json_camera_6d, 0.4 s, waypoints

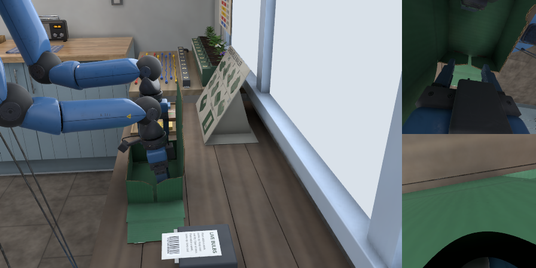R -101 139 1086, 17 89 42, 12 41 -91, 80. L -146 14 1199, 2 91 42, -99 7 -10, 65. Base. Camera 1447, -1 -91 -41
{"right": {"position": [-0.101, 0.139, 1.086], "rotation": [0.977, -0.208, 0.036, 0.120, 0.405, -0.906], "gripper": 0.080}, "left": {"position": [-0.146, 0.014, 1.199], "rotation": [0.119, 0.411, -0.904, -0.993, 0.067, -0.100], "gripper": 0.065}, "base": [0.000, 0.000, 0.000]}

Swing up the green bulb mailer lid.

{"right": {"position": [-0.106, 0.117, 1.075], "rotation": [0.978, -0.208, 0.036, 0.120, 0.409, -0.905], "gripper": 0.080}, "left": {"position": [-0.145, 0.024, 1.203], "rotation": [0.121, 0.408, -0.905, -0.993, 0.057, -0.107], "gripper": 0.066}, "base": [0.000, 0.000, 0.000]}
